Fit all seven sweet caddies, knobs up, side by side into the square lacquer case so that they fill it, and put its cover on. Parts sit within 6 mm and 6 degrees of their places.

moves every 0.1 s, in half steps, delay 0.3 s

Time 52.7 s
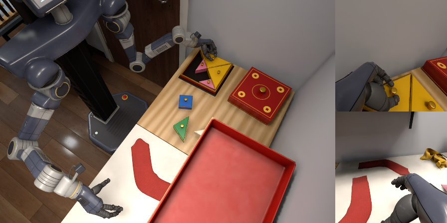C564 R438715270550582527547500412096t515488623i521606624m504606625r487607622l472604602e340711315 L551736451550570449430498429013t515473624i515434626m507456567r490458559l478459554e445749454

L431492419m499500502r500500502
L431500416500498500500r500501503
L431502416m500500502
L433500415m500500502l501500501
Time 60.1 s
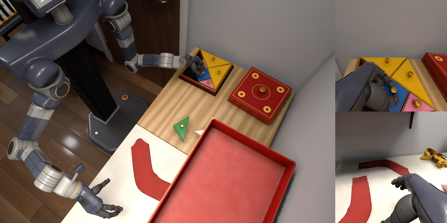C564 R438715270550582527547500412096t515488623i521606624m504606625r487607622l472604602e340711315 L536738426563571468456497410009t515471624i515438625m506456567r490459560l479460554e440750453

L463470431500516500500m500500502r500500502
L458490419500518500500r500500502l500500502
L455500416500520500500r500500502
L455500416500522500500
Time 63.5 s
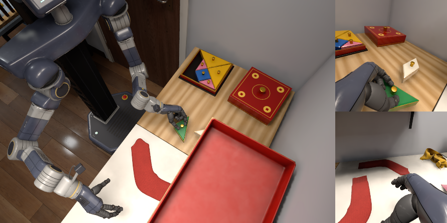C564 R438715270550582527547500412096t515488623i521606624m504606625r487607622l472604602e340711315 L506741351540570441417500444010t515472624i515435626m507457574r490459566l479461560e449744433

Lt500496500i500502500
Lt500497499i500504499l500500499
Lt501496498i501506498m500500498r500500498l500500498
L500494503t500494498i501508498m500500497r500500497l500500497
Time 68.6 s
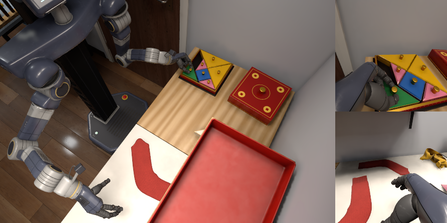C564 R438715270550582527547500412096t515488623i521606624m504606625r487607622l472604602e340711315 L518738432561571465452497412010t515471624i515437626m507455567r490458560l479460554e426750464

L521472426499532499500m499500502r500500502l500500502
L522490417499536499500m500500502r500500502
L522498415499536499500m500500502
L522500412497536497500l500501501
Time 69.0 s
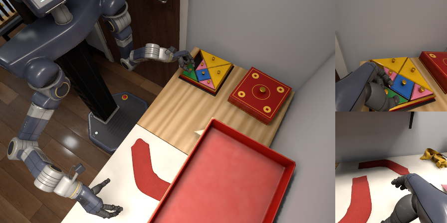C564 R438715270550582527547500412096t515488623i521606624m504606625r487607622l472604602e340711315 L520728425558571459444497417014t515473624i515433625m507455570r490459563l479460557e435750457

L523500413497538497500m500500502r500501501
L523500413497538497500
L525500415497536497500m500501501r500501501
L523500413499536499500m500501501
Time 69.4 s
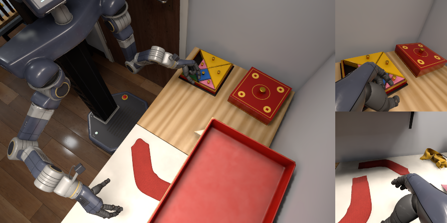C564 R438715270550582527547500412096t515488623i521606624m504606625r487607622l472604602e340711315 L525727408547570446426497432014t515474624i515433625m506455572r490459564l478460558e442749451

L523498413497538500500
L523498413496538498500
L525502412497536497500
L525504412497536497500e548476478
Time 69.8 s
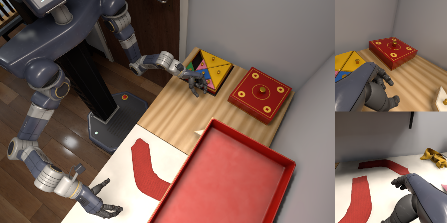C564 R438715270550582527547500412096t515488623i521606624m504606625r487607622l472604602e340711315 L530727385529569434409498459014t515474624i515433625m506456574r490460566l478461559e449747446

L525508409497534497500
L525514412499532499500
L520518427499524499500
L515518451497514500500
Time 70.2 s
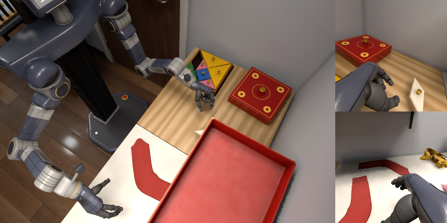C564 R438715270550582527547500412096t515488623i521606624m504606625r487607622l472604602e340711315 L535728364509568427401499486014t515474624i515433625m506457574r490460566l478461559e459743440

L507512478497506500500
hold
hold
hold
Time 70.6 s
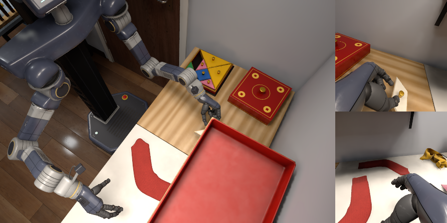C564 R438715269550582527547500412096t515488623i521606624m504606625r487607622l472604602e340711315 L539731348496567426400499505014t515474624i515433625m506457574r490460566l478461559e466738435

L500500503
L499510496
L498524483
L497532476
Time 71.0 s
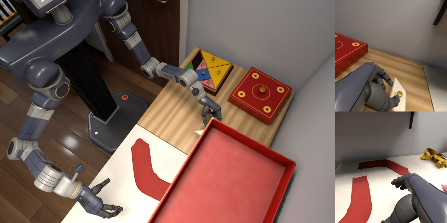C564 R438715270550582527547500412096t515488623i521606624m504606625r487607622l472604602e340711315 L539732347496567426400500505014t515474624i515433625m506457574r490460566l478461559e466738435

L498528477
L498524483
L498518486
L498514491
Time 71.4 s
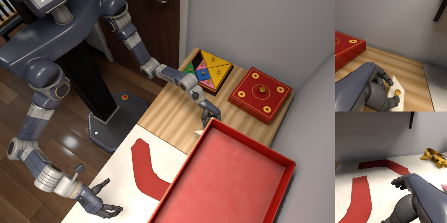C564 R438715270550582527547500412096t515488623i521606624m504606625r487607622l472604602e340711315 L539736344496567426400500505014t515474624i515433625m506457574r490460566l478461559e465738434

hold
hold
Lt500496500i500504500
Lt500495500
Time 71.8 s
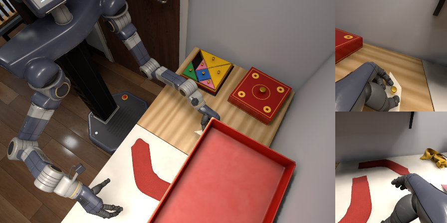C564 R438715270550582527547500412096t515488623i521606624m504606625r487607622l472604602e340711315 L539741340496567426400500505014t515474624i515433625m506457574r490460566l478461559e465738433

Lt500495500i500505500
Lt500496500i501505500
Lt500496500i501505500
Lt500496500i501505500
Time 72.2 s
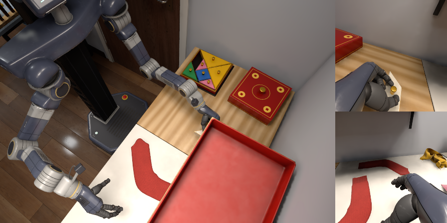C564 R438715270550582527547500412096t515488623i521606624m504606625r487607622l472604602e340711315 L539741340496567426400500505010t515471624i515435625m506457574r490460566l478461559e465738433

Lt500496500i500501500
Lt500498499i500503499l501500500
Lt500495498i500506498m500500498r500500498l501500499
Li501506498m500500497r500500497l501500497
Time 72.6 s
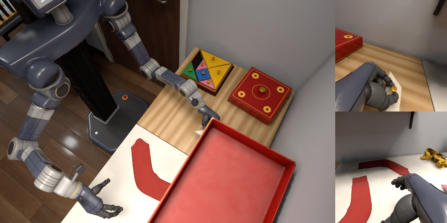C564 R438715270550582527547500412096t515488623i521606624m504606625r487607622l472604602e340711315 L539741340496567426400500505004t515467625i516439626m506457574r490460566l478461559e465738433

L500494503
L500474503i501505499m500500497r500500497
L500448506m500500497r500499498l500499498
L498424518500494500500m500500497
L496414537500486500500
L492430559500476500500
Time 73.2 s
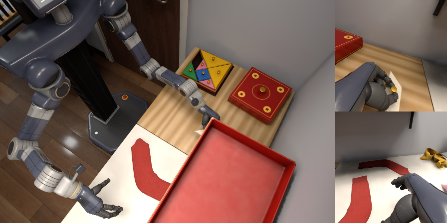C564 R438715270550582527547500412096t515488623i521606624m504606625r487607622l472604602e340711315 L539740340496567426400500505002t515466624i516441625m507456572r490460563l479461557e465737433

L491452579500468500500
L489476589500466500500
L489492589500466500500
L489500589500464500500t501495499m500500499r500500499
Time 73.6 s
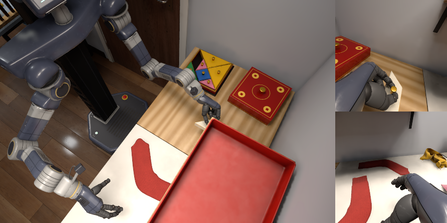C564 R438715270550582527547500412096t515488623i521606624m504606625r487607622l472604602e340711315 L538723347504567426400500495002t515466624i516441626m507456569r490459561l479460555e466736431

L489500589500464500500
L489500589500464500500t502495499l500500499
L491500587500464500500r500499499
L491500587501464501500
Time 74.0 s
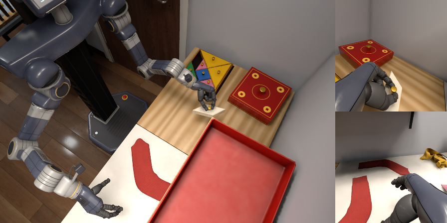C564 R438715270550582527547500412096t515488623i521606624m504606625r487607622l472604602e340711315 L537720364521567429404500472002t515466624i516441626m507456569r490459561l479460555e460741436

L492502589501462501500
L492502589500462500500
L491500587500464500500
L491500587500464500500
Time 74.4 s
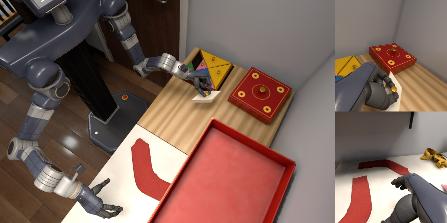C564 R438715270550582527547500412096t515488623i521606624m504606625r487607622l472604602e340711315 L535720385541567438417500445002t515466624i516441626m507456568r490458560l478460554e454744440

L492500589500464500500
L492500589501464501500
L491500587501462501500
L492500586500462500500
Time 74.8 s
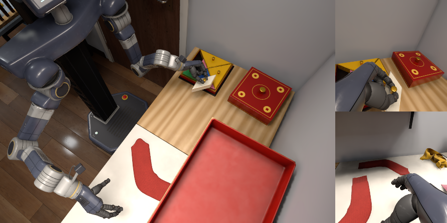C564 R438715270550582527547500412096t515488623i521606624m504606625r487607622l472604602e340711315 L533720404556567451435500424002t516466624i516441626m507456568r490458560l478460554e450747444

L492500586500464500500
L492500586500464500500
L494502585500464500500
L494510585501464501500
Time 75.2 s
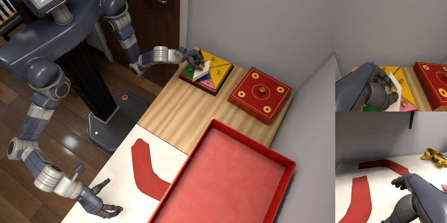C564 R438715270550582527547500412096t515488623i521606624m504606625r487607622l472604602e340711315 L532720421566567467455500411002t516466624i516441626m507456568r490458560l478460554e448747446

L494518579500466500500
L495528556500476500500
L496534531500488500500
L498524515
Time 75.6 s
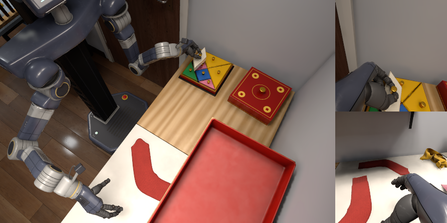C564 R438715270550582527547500412096t515488623i521606624m504606625r487607622l472604602e340711315 L531721441573567485481500402002t516466624i516441626m507456568r490458560l478460554e447748448

L500508506500498500500
hold
hold
hold
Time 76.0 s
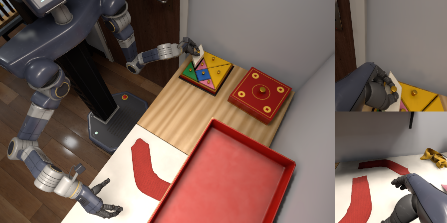C564 R438715270550582527547500412096t515488623i521606624m504606625r487607622l472604602e340711315 L530727451574567496496500400002t516466624i516441626m507456568r490458560l478460554e442749451

L499510501
L499520501
L499522501500498500500
L499520501
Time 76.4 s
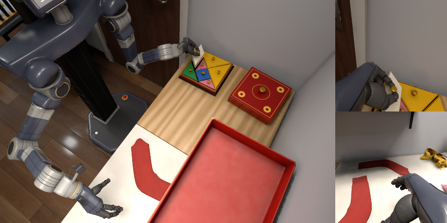C564 R438715270550582527547500412096t515488623i521606624m504606625r487607622l472604602e340711315 L530727451574567497496500400002t516466624i516441626m507456568r490458560l478460554e442749451

L500518503
L498518504
L498520504
L499522501
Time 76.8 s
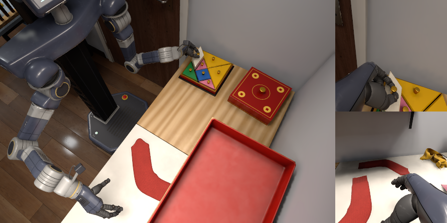C564 R438715270550582527547500412096t515488623i521606624m504606625r487607622l472604602e340711315 L530731451574567498497500400002t516466624i516441626m507456568r490458560l478460554e439750453

L499520501
L499516501
L500510503
hold
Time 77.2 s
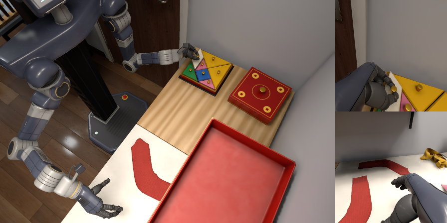C564 R438715270550582527547500412096t515488623i521606624m504606625r487607622l472604602e340711315 L530736451574567498497500400002t516466624i516441626m507456568r490458560l478460554e437750455

Lt500495499i501506498
hold
Lt500496499i501504499
Lt500499500i500501500
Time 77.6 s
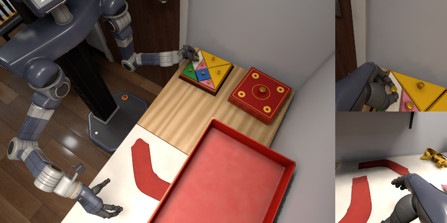C564 R438715270550582527547500412096t515488623i521606624m504606625r487607622l472604602e340711315 L530739451574567498497500400002t516466624i516441626m507456568r490458560l478460554e435750456

L499498501t500501500i500499500
Lt500502500i499498500
Lt500503500i499497500
L500496503t500504500i499495500
L500492503t500503500i500496500m500500502r500501502l500500501
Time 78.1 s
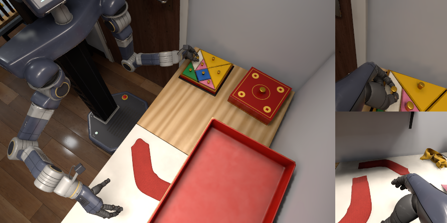C564 R438715270550582527547500412096t515488623i521606624m504606625r487607622l472604602e340711315 L529739451574567498497500400004t515467625i516440626m507456568r490458560l478460554e435750456

L500480503t500510500i500489500m500501503r500500502l500500502
L501462501t500502500i500498500m500500505r500500502l500500503
L513446493t500501500i500499500m500501503r500500502l500500502
L526440484m500500502r500500502l500500502
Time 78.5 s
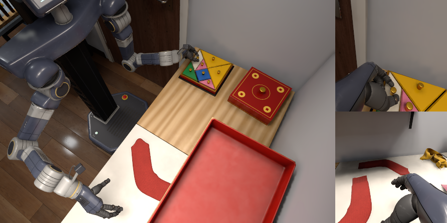C564 R438715270550582527547500412096t515488623i521606624m504606625r487607622l472604602e340711315 L530737451574567498497500400010t515471625i515435626m507456569r490459561l478460555e436750456

L533458477m499500502
L532482479r500500502
L520496490l501500501
hold
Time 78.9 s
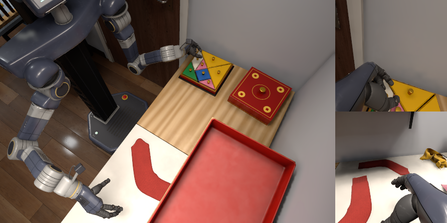C564 R438715270550582527547500412096t515488623i521606624m504606625r487607622l472604602e340711315 L533726449574567498497500400013t515473625i515433626m507457572r490459563l478460557e445749449

Lr500501501l500501501
Ll500501501
L499500501
Lt500504501i500495501m500500505
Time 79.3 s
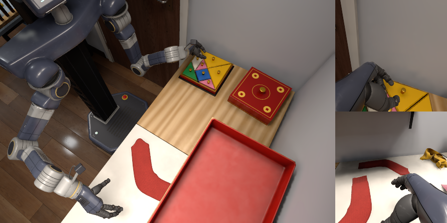C564 R438715270550582527547500412096t515488623i521606624m504606625r487607622l472604602e340711315 L537725446574567498497500400013t515473625i516433626m506457574r490459565l479460558e450747446

Lt499516502i502483502m499496521
Lt500529501i504471501m499475543
Lt500533498i507470498m499451545r500500501
Lt500525496i505479496m501442529
Li504489497m501461509
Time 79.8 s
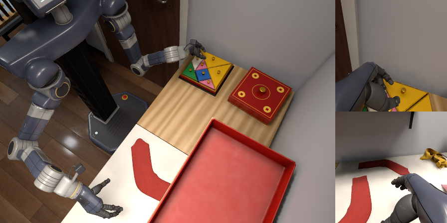C564 R438715270550582527547500412096t515488623i521606624m504606625r487607622l472604602e340711315 L537725446574567498497500400016t515475625i516430626m506457577r490460565l478461559e450747446

Lm501479500
hold
hold
L520498490500514497500t500496501i500504501m500506500
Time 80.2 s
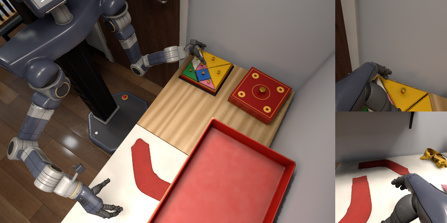C564 R438715270550582527547500412096t515488623i521606624m504606625r487607622l472604602e340711315 L537725446574567498497500400096t515511623i522398626m506401626r490460566l478461559e450747446

L543496476502526496500t500488501i500512501m500513500
L554494470503532497500t500484501m500513500e518496505
L555494468503534497500t500487500i501512500m500513500
L557494467503536497500t500488500i501511500m500512500
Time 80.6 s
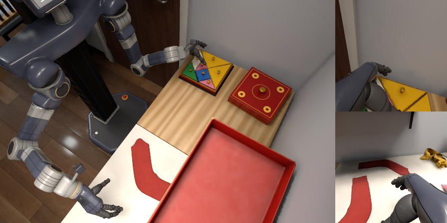C564 R438715270550582527547500412096t515488623i521606624m504606625r487607622l472604602e340711315 L539725445574567495493500400096t515512623i523395625m506395625r490460566l478461559e450747446

L557494467503536497500t500486500i500512500m500512500
L557494467502536496500t500487500i500512500m500512500
L558494468502536496500t500495500i500510500m500505500
L558492466503536497500t500497500i500505500m501505500
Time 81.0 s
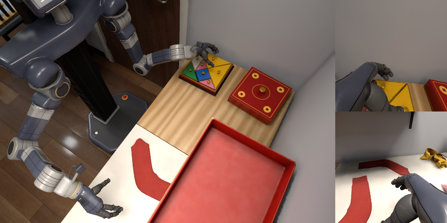C564 R438715270550582527547500412096t515488623i521606624m504606625r487607622l472604602e340711315 L551724437572566478468503405068t515495624i524411626m506412625r490460566l478461559e454746446

L558492466503534497500t500501500i500501500m501500500
L558494468502534496500t501496500i500501500m500503500r500500498l501500499
L559494467502536496500t500498500r499500500l501500500
L558494466502536496500t500497500i500503500
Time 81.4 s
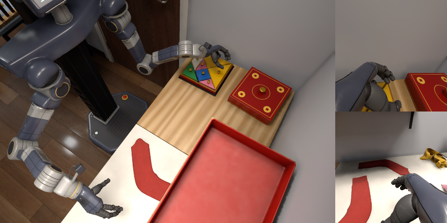C564 R438715270550582527547500412096t515488623i521606624m504606625r487607622l472604602e340711315 L564723429565565461444505417046t515484624i524424626m506422625r490460566l478461559e460744446

L558494466503536497500t500496500i500503500m500503500r500500498l500500498
L559494467503536497500t500499500i499500500m501500500r501500500l500500501
L561492466502536496500t500501500i500499500m500499500l500500501
L561494463502534496500r500500501
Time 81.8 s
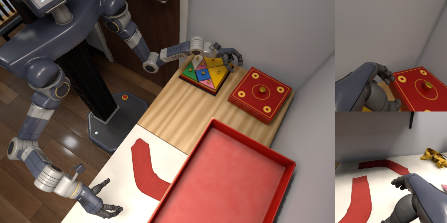C564 R438715270550582527547500412096t515488623i521606624m504606625r487607622l472604602e340711315 L577722420554565446425508435042t515482624i524425626m506425625r490460566l479461559e468740446

L561498463503534497500
L565504462503536497500
L567510460502534496500
L554514467500524497500
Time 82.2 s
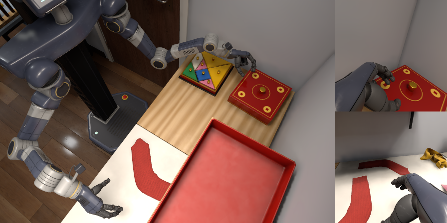C564 R438715270550582527547500412096t515488623i521606624m504606625r487607622l472604602e340711315 L590721412539565435410511457041t515481624i524425626m506425625r491460566l479461560e480732447

L539514478500516497500
L522508488
L506502497501502499500
hold
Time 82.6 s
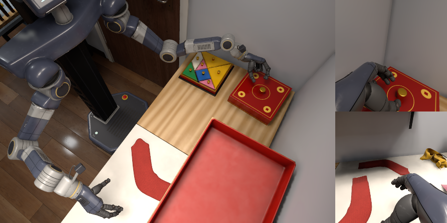C564 R438715270550582527547500412096t515488623i521606624m504606625r487607622l472604602e340711315 L603723403524566429403513480042t515482624i524425626m506424625r490460566l479461560e492719448

hold
hold
hold
L497498500
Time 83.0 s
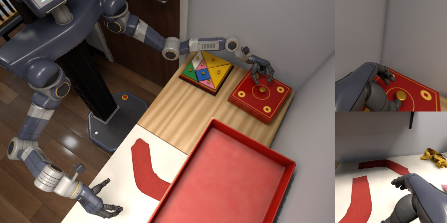C564 R438715270550582527547500412096t515488623i521606624m504606625r487607622l472604602e340711315 L606724402522566428402514483042t515482624i524425626m506424625r490460566l479461560e494715448

L497498500
hold
hold
L500516489
L501530477
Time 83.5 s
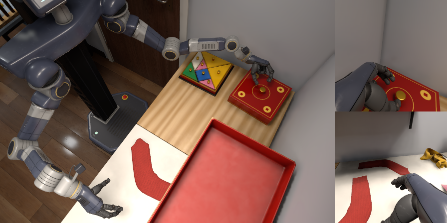C564 R438715270550582527547500412096t515488623i521606624m504606625r487607622l472604602e340711315 L606724401522566428402514483042t515482624i524425626m506424625r490460566l479461560e494716448

L502532476
L502526482
L499520484
L500516489
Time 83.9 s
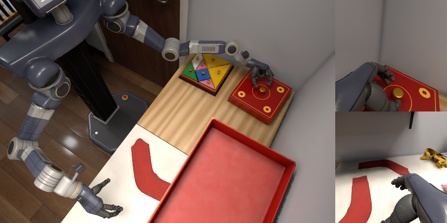C564 R438715270550582527547500412096t515488623i521606624m504606625r487607622l472604602e340711315 L606729398522566428402514483042t515482624i524425626m506424625r490460566l479461560e494716447

L499510496
hold
L499498501
Lt500495500i500505500m500504500
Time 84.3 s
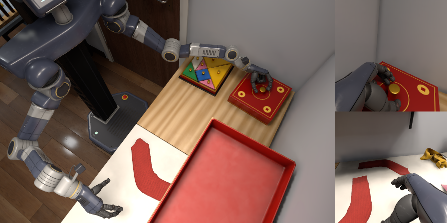C564 R438715270550582527547500412096t515488623i521606624m504606625r487607622l472604602e340711315 L607733395522566428402514483042t515482624i524425626m506424625r490460566l479461560e494715445

Lm500505500
Lt500495500i500506500
Lt500496500i500506500m500505500
Lt500496500i500506500m500505500
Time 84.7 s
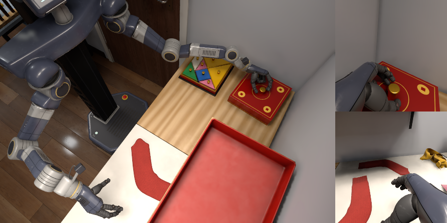C564 R438715270550582527547500412096t515488623i521606624m504606625r487607622l472604602e340711315 L607734395522566428402514483038t515480624i524427626m506426625r490460566l479461560e494715445

Lt500496500i500506500
Lt500496500i500506500m500505500
Lt500496500i500501500m500505500
Lt500501500
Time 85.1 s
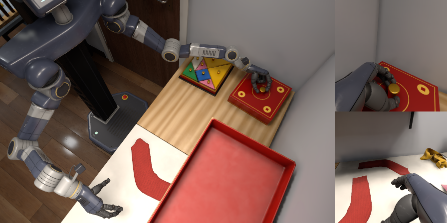C564 R438715270550582527547500412096t515488623i521606624m504606625r487607622l472604602e340711315 L607733395522566428402514483028t515475624i524434626m506432625r490460566l479461560e494715445

Lm500505500
Lt500499500i499503499m501500500
Lt500491498i499506498m500502498l500500499
Lt501485496i499509497m500505497r500500497l500500497
Lt502481495i499511497m499508497l501500497
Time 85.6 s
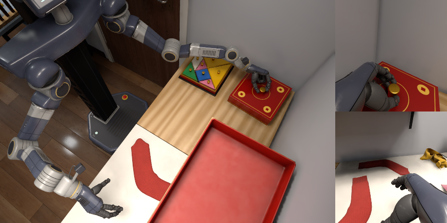C564 R438715270550582527547500412096t515488623i521606624m504606625r487607622l472604602e340711315 L607733395522566428402514483023t515474625i524435626m506438626r490460566l479461560e494715445

L497494503t501488497i499508498m500505499r500500497
L497474503r500500497l501499498
L497448503l500500498
L488420511t502486497i498508498m500505498r500500497l500500498
L472408520500498500500t503484496i498509498m499507497r500500497l500500498
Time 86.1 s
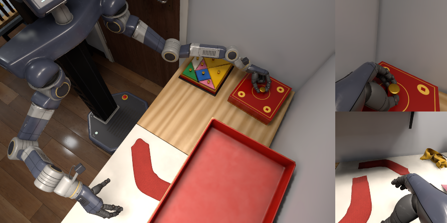C564 R438715270550582527547500412096t515488623i521606624m504606625r487607622l472604602e340711315 L606733395522566428402514483019t515471624i524436626m506438625r490460563l479461557e494715445

L450422535500496500500t503483495i498510497l500499498e485528519
L432446547500496500500r500499497l500499498
L418474556499496501500t503483495l500499498
L414488560499494501500l500499498
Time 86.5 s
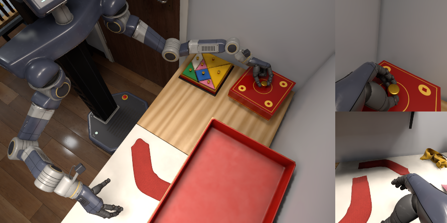C564 R438715270550582527547500412096t515488623i521606624m504606625r487607622l472604602e340711315 L604719396522566429403514483019t514471624i524437626m506438625r490460560l479460554e494715445

L414498560500494500500r499499499
L413500559500496500500
L414506557499496501500
L420512555r500498499
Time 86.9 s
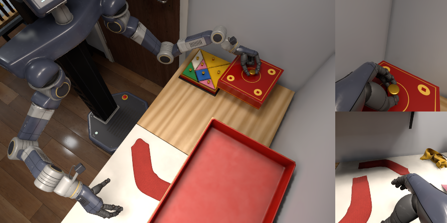C564 R438715270550582527547500412096t515488623i521606624m504606625r487607622l472604602e340711315 L587712407526566430403514478018t514471624i524437626m506439625r490459557l478459552e485727450

L437520544500498500500
L458520531
L478514515
L493504507
